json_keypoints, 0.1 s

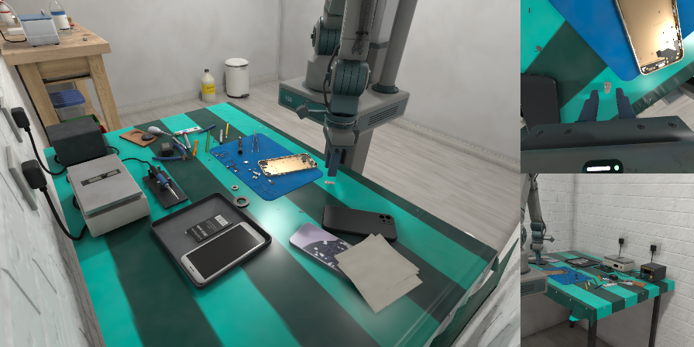R 360 302 49, 1 -1 -100, -63 -78 0, 28. Camera 876 673 455, -51 -64 -57, -79 61 1
{"arm": {"points": [358.7, 302.8, 168.9, 375.0, 320.4, 48.9, 344.9, 283.2, 48.9]}}

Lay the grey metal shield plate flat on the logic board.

{"arm": {"points": [354.2, 305.2, 154.8, 370.0, 323.3, 34.8, 339.1, 286.7, 34.8]}}
